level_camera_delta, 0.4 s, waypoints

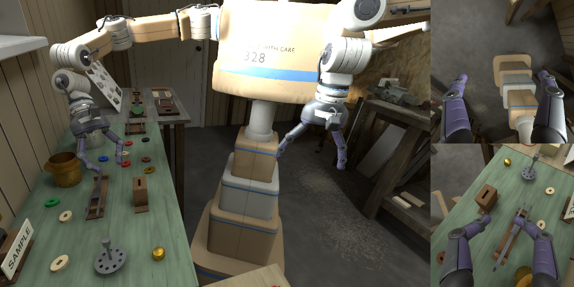R -266 346 479, 47 77 -43, -68 0 -73, 40, tips 0 -29 146, 0 28 146. L 251 264 438, 0 100 0, -97 0 23, 126, tips 0 75 146, 0 -74 147. Base. Camera 454, 4 48 88, 100 -8 0

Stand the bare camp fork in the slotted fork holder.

R460559487499556501501i500500500 L500500500500500500500 B500500500
